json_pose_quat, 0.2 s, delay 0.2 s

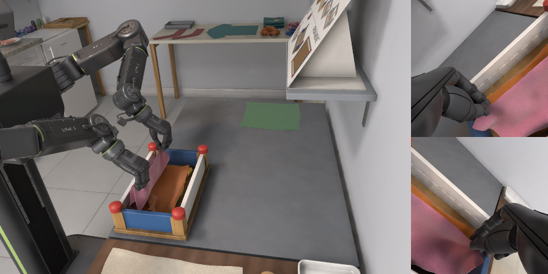R 488 -89 131, 0 0 -100, 100 0 0, 0, tips 13 38 105, 18 46 107, 2 40 105, -11 38 103, -23 40 91. L 488 92 132, 0 0 -100, -100 -1 0, 0, tips 13 -34 105, 19 -42 106, 3 -41 106, -10 -38 103, -24 -40 91. Base. Camera 871 -741 713, -23 82 -52, 97 23 -7
{"right": {"position": [0.488, -0.089, 0.131], "rotation": [0.000, -0.705, -0.709, -0.001], "gripper": 0.000, "thumb": [0.013, 0.038, 0.105], "index": [0.018, 0.046, 0.107], "middle": [0.002, 0.040, 0.105], "ring": [-0.011, 0.038, 0.103], "little": [-0.023, 0.040, 0.091]}, "left": {"position": [0.488, 0.092, 0.132], "rotation": [0.000, -0.712, 0.703, 0.000], "gripper": 0.000, "thumb": [0.013, -0.034, 0.105], "index": [0.019, -0.042, 0.106], "middle": [0.003, -0.041, 0.106], "ring": [-0.010, -0.038, 0.103], "little": [-0.024, -0.040, 0.091]}, "base": [0.000, 0.000, 0.000]}

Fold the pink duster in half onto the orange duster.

{"right": {"position": [0.474, -0.088, 0.152], "rotation": [0.000, -0.701, -0.713, -0.001], "thumb": [0.017, 0.067, 0.088], "index": [0.016, 0.024, 0.097], "middle": [0.004, 0.032, 0.100], "ring": [-0.011, 0.039, 0.102], "little": [-0.023, 0.039, 0.091]}, "left": {"position": [0.473, 0.092, 0.153], "rotation": [0.000, -0.715, 0.699, 0.000], "thumb": [0.017, -0.066, 0.088], "index": [0.015, -0.023, 0.097], "middle": [0.004, -0.031, 0.101], "little": [-0.023, -0.040, 0.091]}}
